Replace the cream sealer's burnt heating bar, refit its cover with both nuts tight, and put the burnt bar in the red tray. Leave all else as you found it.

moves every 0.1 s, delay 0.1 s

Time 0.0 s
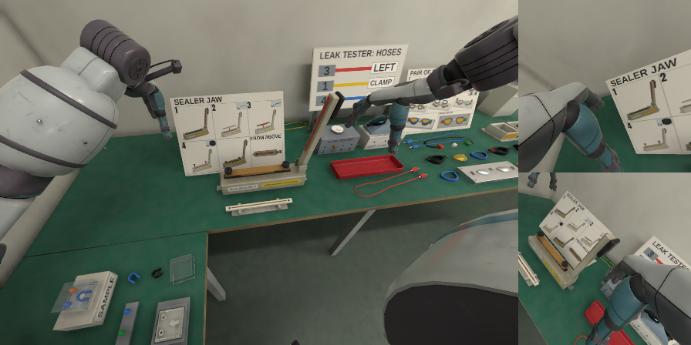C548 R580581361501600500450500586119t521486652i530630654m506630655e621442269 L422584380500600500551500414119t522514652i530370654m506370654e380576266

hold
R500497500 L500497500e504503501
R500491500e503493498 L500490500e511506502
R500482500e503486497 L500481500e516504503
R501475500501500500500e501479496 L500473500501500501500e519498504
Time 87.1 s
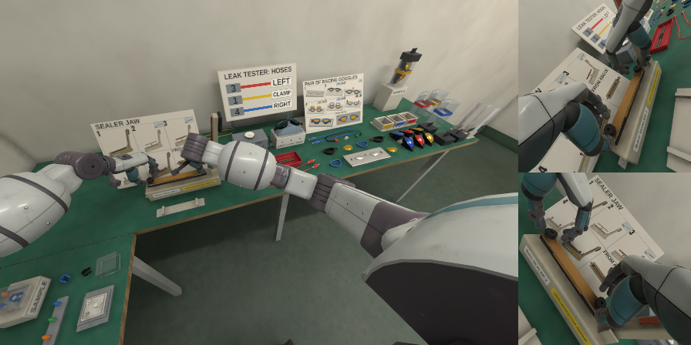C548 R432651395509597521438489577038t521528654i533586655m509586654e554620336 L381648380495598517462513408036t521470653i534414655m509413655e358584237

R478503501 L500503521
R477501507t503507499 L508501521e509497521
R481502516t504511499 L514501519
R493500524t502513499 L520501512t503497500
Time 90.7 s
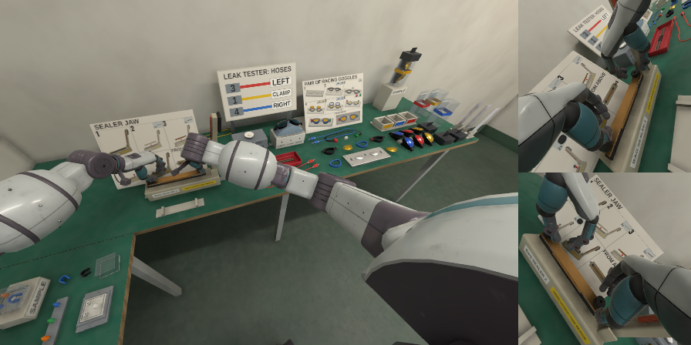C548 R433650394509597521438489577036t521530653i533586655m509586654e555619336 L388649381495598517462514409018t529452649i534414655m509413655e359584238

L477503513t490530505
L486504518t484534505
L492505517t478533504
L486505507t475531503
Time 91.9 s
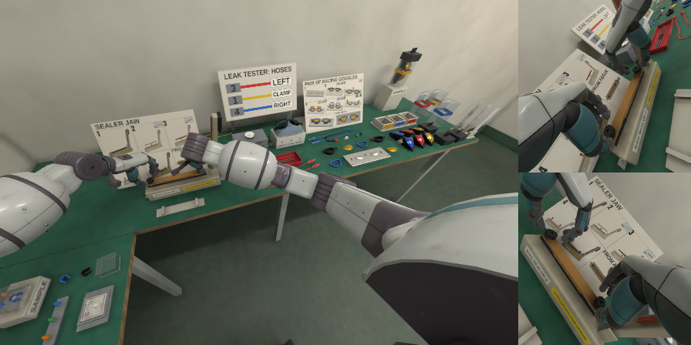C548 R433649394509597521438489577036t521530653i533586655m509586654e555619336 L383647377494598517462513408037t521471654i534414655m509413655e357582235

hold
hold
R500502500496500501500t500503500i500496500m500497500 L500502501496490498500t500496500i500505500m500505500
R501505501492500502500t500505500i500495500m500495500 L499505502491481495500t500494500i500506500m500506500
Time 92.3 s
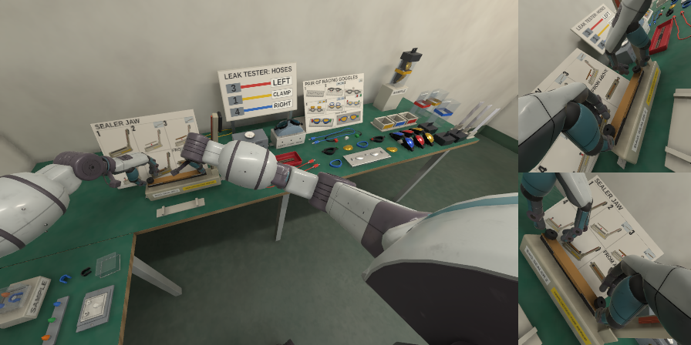C548 R433649394509597521437489577035t521530653i533586655m509586654e556619336 L383647377494599516463513408036t521470654i534414655m509414655e357582235

R501507502490500502500i500495500 L499507503489476494500i500506500m500506500
R502507502491500502500t500504500i500495500m500495500 L499507502490476495500t500495500i500506500m500506500e506498514
R501504501494501501500t500499500i500495500m500495500 L500505501493484497500t500495500i500506500m500506500e504498510
Ri500495500m500495500 Lt500500499i500506500m500506500
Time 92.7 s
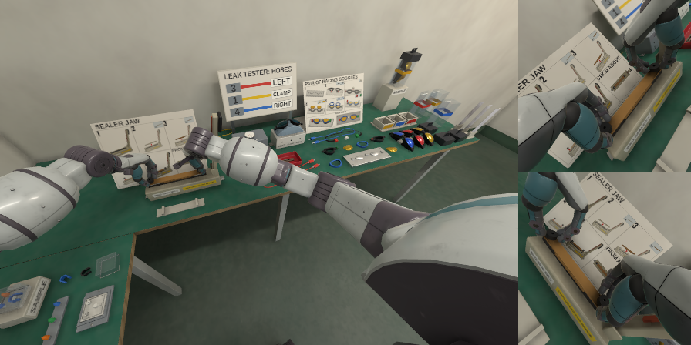C548 R434652394507599509438497578025t522534653i533579655m509580654e555619336 L383650377500600501494501400023t521464654i534422655m509421655e359582239

Ri500499500m500495500 Li500501499m500506499
Rm500495500 Lt501492498i499505498m500504498
Rm500495500 Lt502480495i498509497m500508496
R500500500500501500500t501510498i500493498m499496498 L500500499500502501500t503470491i497514496m499512494
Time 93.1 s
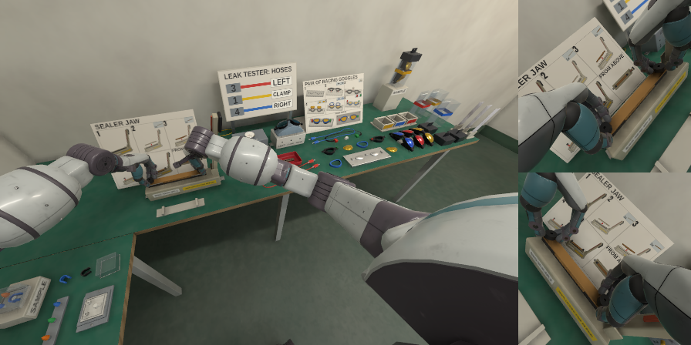C548 R434652394507599508438498579023t521533653i533579655m509575655e555619336 L383650377500600500497500400019t521463653i534424655m509425655e359582240

R500500500500507501500t502521494i499488496m499492495 L500500499500511500500t503476493i498512497m499510496
R500500499501514501500t503529490i498483494m499488493 L500500500500521500500t502479494
R500500499501518501500t503527491m499489495 L500500500500527500500i498512496
R499500499501519501500 L500500500500529500500t502476492i498513495m500511495
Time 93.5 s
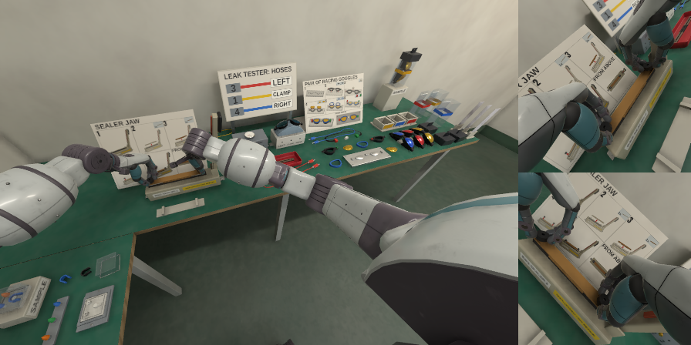C548 R434652394507599508449497586017t520537652i534577655m509573653e553621335 L383650377499600500478500403017t521462653i534424655m508425655e359581241

R499500500501519501500 L500500500500529499500t502473491i497515495m500512494
R499500500502519501500t507526492 L500500500499528499500t503471489i497516494m500513493
R499500500502519501500e482504495 L500500500499528500500
R499500500502519501500 L500500500499529500500m499513494
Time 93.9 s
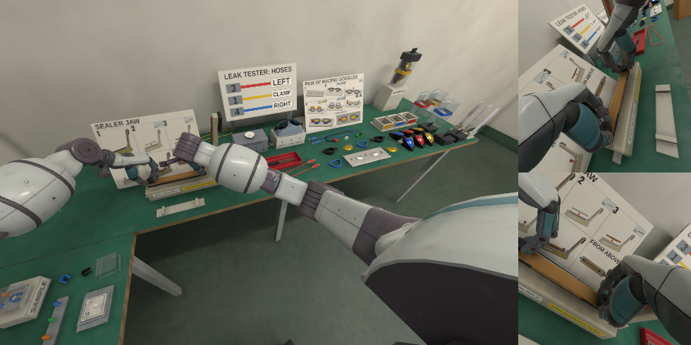C548 R434652394506600507476494597016t518537652i534575654m508573653e545624331 L383650377500600500438500422017t522461653i534424655m509425654e364583248

R499500500501519501500 L500499500500529500500t502471490
R499500500501519501500 L500499500500529500500e517495529
R499500501502519501500 L500499500499528501500
R499500501502519501500 L500499500499528501500
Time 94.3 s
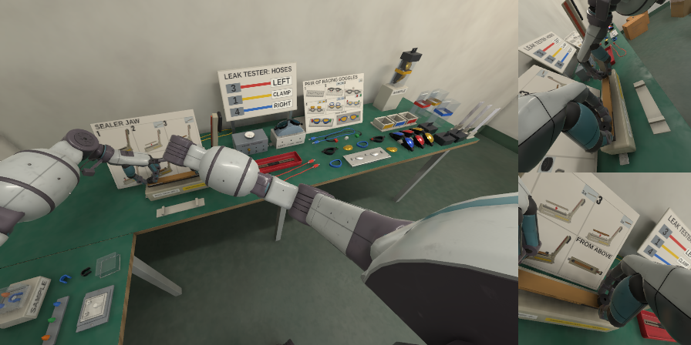C548 R434652394506600507498493600016t518537652i534575654m508573653e540626329 L383650377501600501414501448017t521461653i534424655m509425654e368583256

R499500501502520501500t510526491 L500499500499528501500
R499500501502519501500 L500499499499527500500
R499500501502512500500 L500499499499518501500
R500500501501505500500
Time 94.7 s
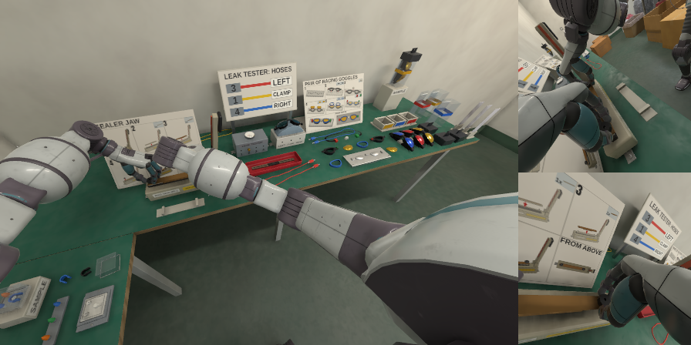C548 R434652393506600507524491597016t517537652i534574654m508573653e530627326 L383650377501600501401501485017t521461653i533424655m509425654e379579271

L500499499499501501500
hold
Rt512526491i497486495
Rt506514497i498493498m500495498 Lt501485496i499508498m500507498
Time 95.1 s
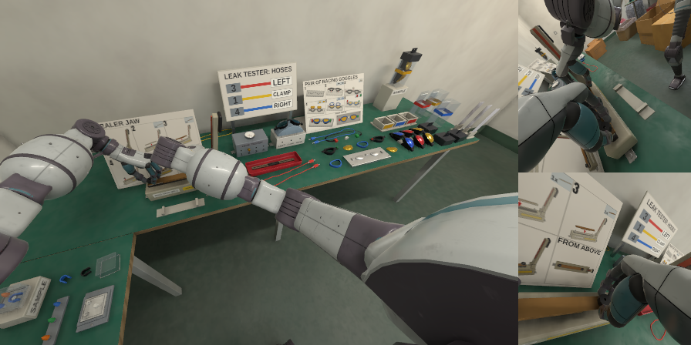C548 R434652393507600507525491597016t517537652i534575654m508573653e530627326 L383650377501600500401501486017t521461653i533424655m509425654e380579272

R499499501t499500500i501500500m500499500 L500500499t499500500i500501500m500501500
Rt500499500i500501500m500501500 Lt500501500i500499500m500499500
L499501499
Rt501500500i500501500m500501500 Lt500500499i500499499m500499499
Ri500501500m500501500 Li500499500m500499500
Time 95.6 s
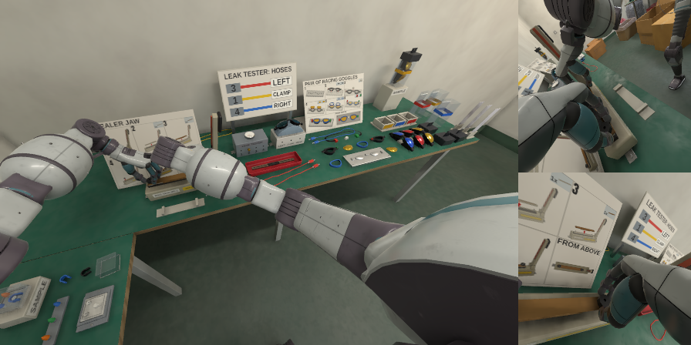C548 R434652394507600507525491596020t516535652i534576654m508575654e529627326 L383650377500600500401500486021t521464654i534422655m509423655e380579272

Rt502496500i500505500m500506500 L499501500500495500500t500504500i500495500m500495500
Rt504492500i500510500m500513500 L500500500500488500500t500508500i499491500m500490500
R500495500500499500500t505487500i500513500m500516500 L500500499500481500500m500490499e479504475
R500487500499496500500t503488500i499513500m501514500 L499500499500479500500t500504500i500495500m500494500
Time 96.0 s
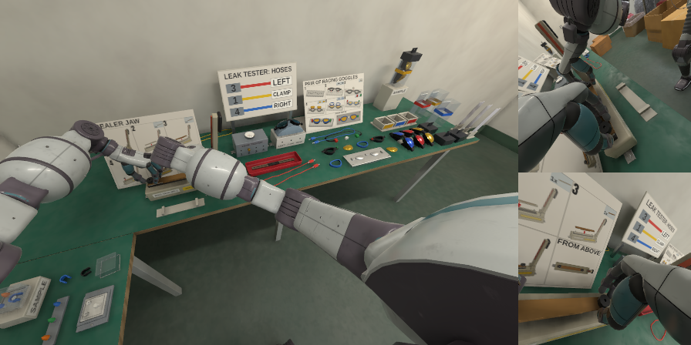C548 R434652394507600507525491597038t520527652i534585654m508586654e529627326 L383651377500600499404500472035t521470653i533415655m509415654e376580267

R500479499499494501500t501492501i499510501m501509501e507493509 L499499500501478500500m500499500
R500477496499493501500t500497501 L501500500501479500500t500499500
R502475489498491501500i500503500 L501500500501479500500
R504472479497489501500m500501500 L500500500501478500500
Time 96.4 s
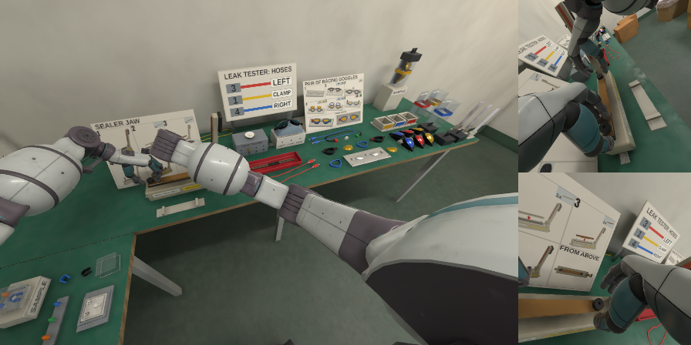C548 R434643392505600506515493599055t521520653i533595655m509595655e532625329 L383650377500600499416499445037t521471653i533414655m509414654e369582257

R510474470497487502500 L499500500501478500500
R517479464497486502500e530506499 L500500499501479500500i500501500
R523485461496485502500e535507498 L501500500501479500500
R526486461496485501500e535507496 L500499500501479500500
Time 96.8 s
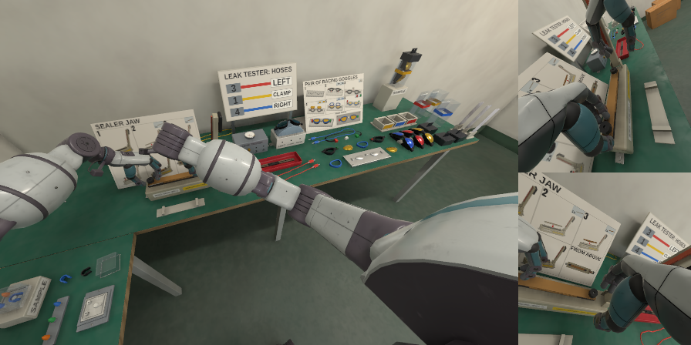C548 R438635380501600504499496600055t521520653i534596655m509596655e540626329 L383650377500600499434499425037t521470653i534414655m509414654e365583251

R521491469496489501500e527506495 L500500500501479500500
R511495484 L500500500501479500500
R502499495498498500500 L500500500501483500500i500499500e492494489
R499501500 L500500500501491500500
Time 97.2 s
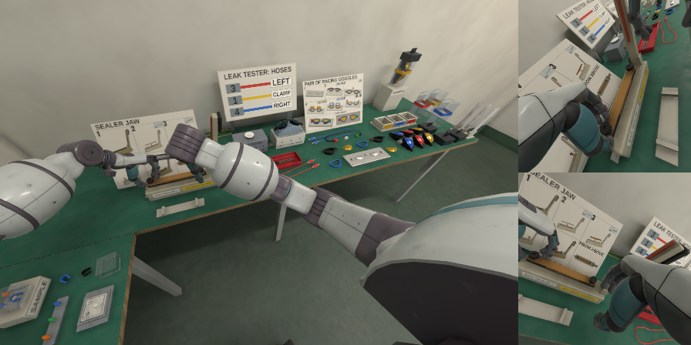C548 R444631370499600500486499599055t521520653i534596655m509596655e550628328 L383650378500600500461500408036t521470653i534414655m509414654e360581244

hold
L500500500
hold
Lt500499500i500502500m500501500
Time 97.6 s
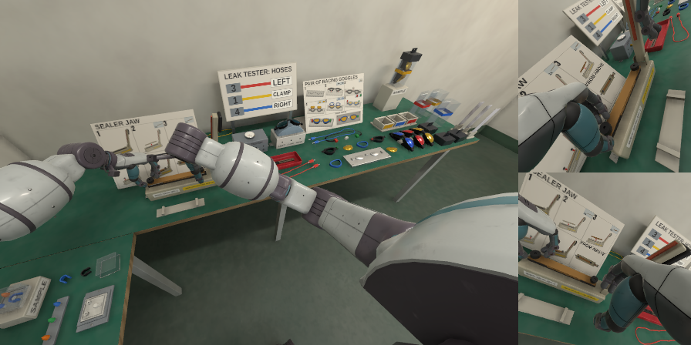C548 R445631370500600500485500599055t521520653i534596655m509596655e550628327 L383650377500600500463500407037t521470653i534414655m509414654e360580243

L499501500t500495500i500506500m500505500
L499502500
R500500500 Lt500496500i500506500m500505500
Lt500496500i500506500m500505500
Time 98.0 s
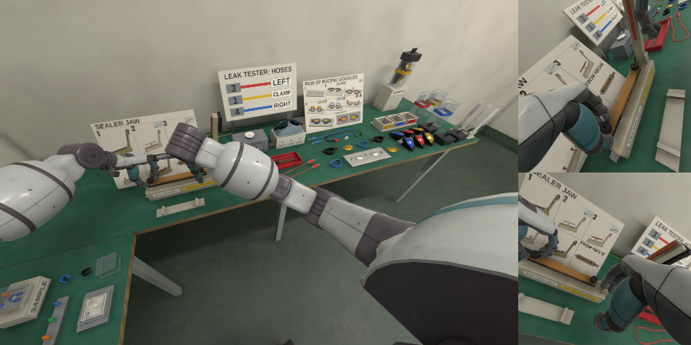C548 R445631370500600500485500599055t521520653i534596655m509596655e550628328 L383650377500600500463500407028t521466653i534419655m509418654e360580243

Li500506500m500505500
Lt500496500i500506500m500505500
Lt500501500i500501499m500505500
L500501500500501500500m500505500
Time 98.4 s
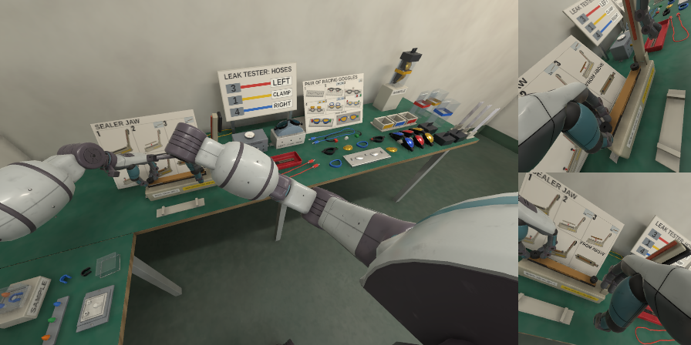C548 R445631370500600500485500599055t521520653i534596655m509596655e550628328 L383650378500600500463500407021t521464653i534423656m509423655e360580243

L500501500500510500500t501489497i499508498m500504498
L500500499499519500500t502477494i498513497m500507496
L500500499499524500500t503469490i497517495m499511494
L501500500499525500500t502472490i497518494
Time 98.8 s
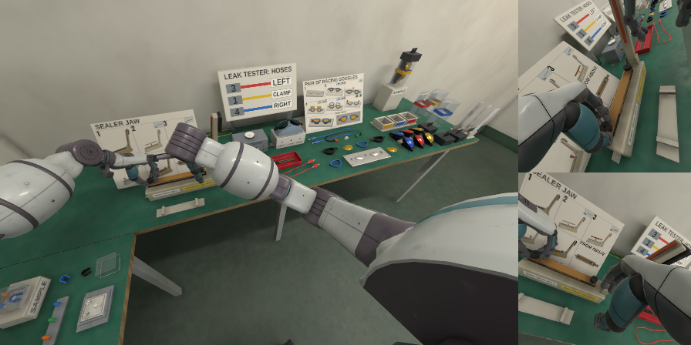C548 R445631370500600500485500599055t521520653i534596655m509596655e550628328 L383650377500600500448500415018t523462653i534423655m509425654e361581245

L501500500500525500500
L501500500499525500500t501473490
L501500499499525500500t500473490i497519493
L501500499499526501500e517493528
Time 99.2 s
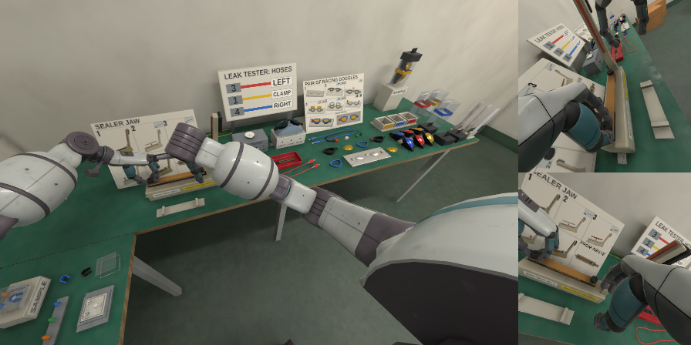C548 R445631370500600500485500599055t521520653i534596655m509596655e550628328 L383650378501600501422501437016t524461653i534423655m507427654e366583252

L501499499499526501500
L501499499499526501500t497474491
L501499499499525501500
L501498499499524501500
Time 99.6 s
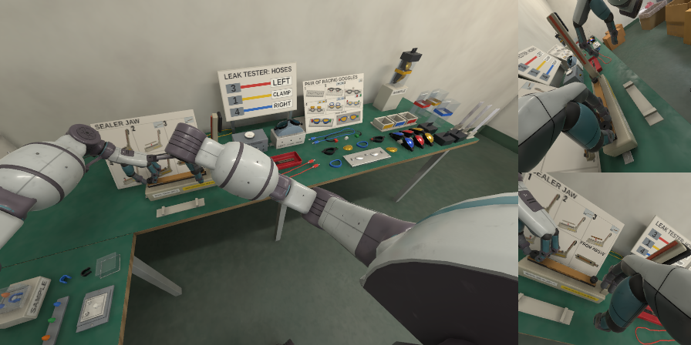C548 R445632370500600500485500599055t521520653i534596655m509596655e550628327 L383651378501600501405501468016t526461653i534423655m507427653e373581263

L501498499499516501500
Lt495474490m501509496
hold
hold
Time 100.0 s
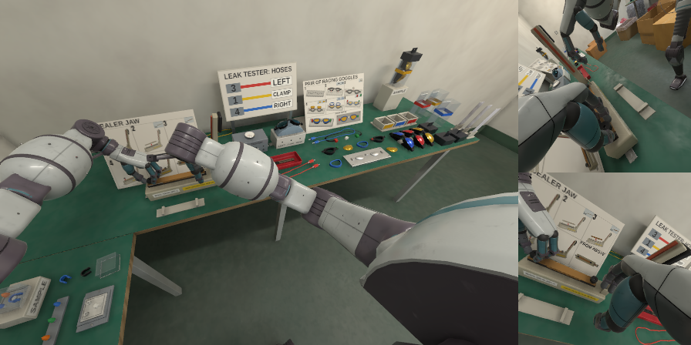C548 R445631370500600500485500599055t521520653i534596655m509596655e550628327 L383651378501600501401501486016t526461653i534424655m508427653e380579272

Lt497486496i499509497m500505498
Lt501500500i500501500m499500500
L500498498t500501500i500499500
Lm500499500
Lt499500500i500499500m500499500
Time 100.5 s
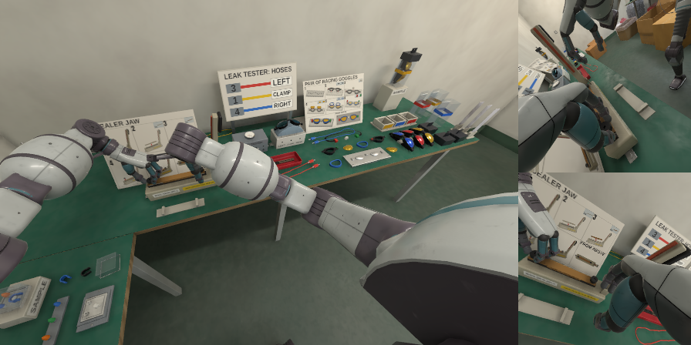C548 R445631370500600500485500599055t521520653i534596655m509596655e550628327 L383650377500600500401501486019t526464653i534423655m507426654e380579272

Li500498500
Lt500504500i500495500m500495500
L499497500t498508499i499491499m501489499
L499489500500494501500t497511499i499489499m502483499
L500480500500488501500t497511500i500489500m502485500e480494482
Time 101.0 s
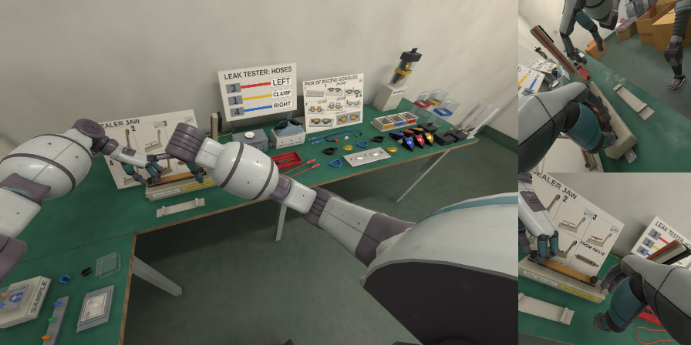C548 R445631370500600500485500599055t521520653i534596655m509596655e550628328 L383650377500600500401500486028t525467653i534418655m507420654e380578272

L503474496500484500500t497510500i500490500m501489501e473494472
L507473492500483499500t498506500m501495501e471495467
L509475485500481499500t499503500
L509478479501480500500
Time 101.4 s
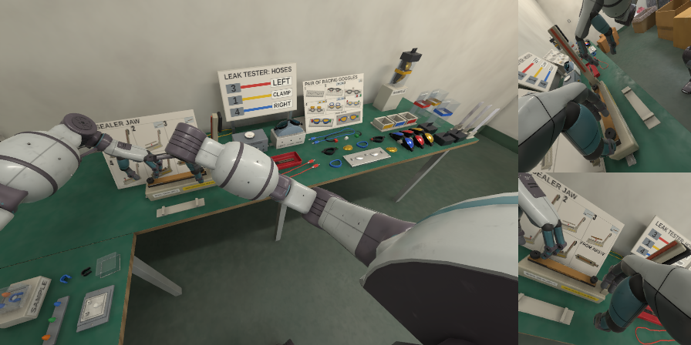C548 R445631370500600500485500599055t521520653i534596655m509596655e550628328 L384641376499600500406499467054t522479653i534405654m509404654e370576262

L507482474501480499500
L505486470501480499500
L503490468500480499500
L503490467500480499500e477493451
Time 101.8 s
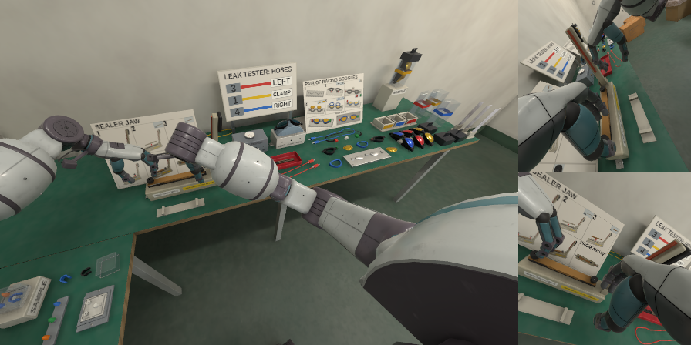C548 R445631370500600500485500599055t521520653i534596655m509596655e550628328 L387633367499600500418499443056t522480653i534404654m509404654e358575244

L503491467501481499500e480491453
L503491470501482499500e483491457
L502495480500488499500
hold
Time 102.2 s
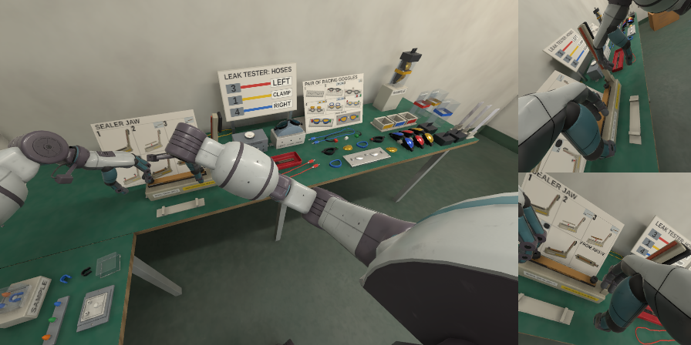C548 R445631370500600500485500599055t521520653i534596655m509596655e550629328 L388629353499600500439500421056t522480653i534404654m509404654e349572223

hold
hold
hold
hold
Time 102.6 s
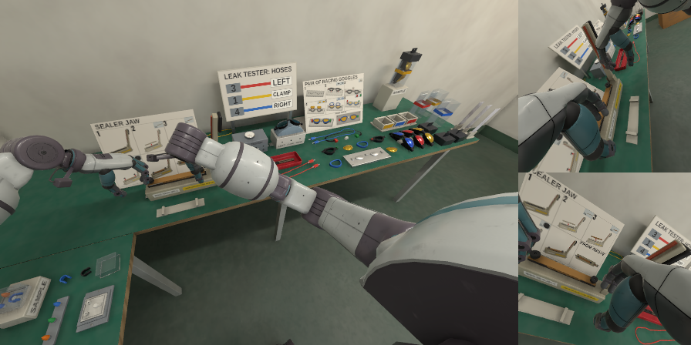C548 R445631370500600500485500599055t521520653i534596655m509596655e550628327 L389629352500600500440500420056t522480653i534404654m509404654e349572222

hold
L499500499
hold
hold
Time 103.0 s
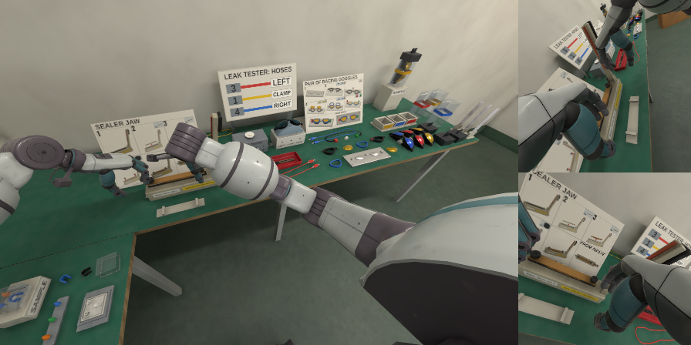C548 R445631370500600500485500599055t521520653i534596655m509596655e550628328 L389629352500600500440500420056t522480653i534404654m509404654e349572223

hold
hold
hold
hold
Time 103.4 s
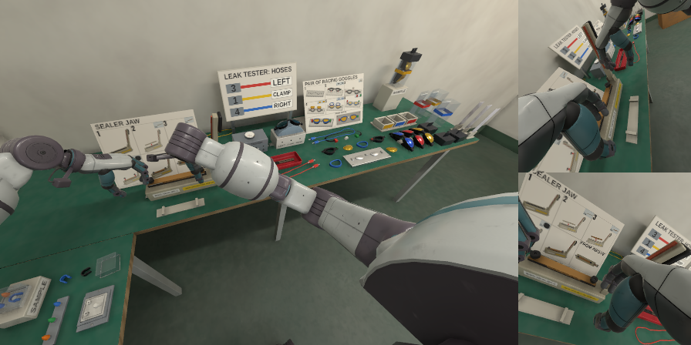C548 R445631370500600500485500599055t521520653i534596655m509596655e550628328 L388629351500600500440500420056t522480653i534404654m509404654e349572222

hold
hold
hold
hold
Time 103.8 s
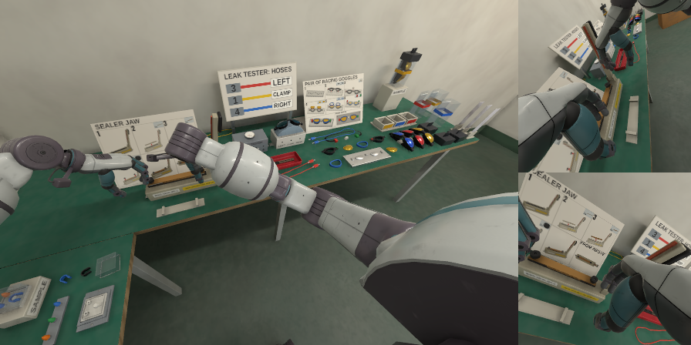C548 R445631370500600500485500599055t521520653i534596655m509596655e550628328 L388629351500600500440500420056t522480653i534404654m509404654e349572222

done
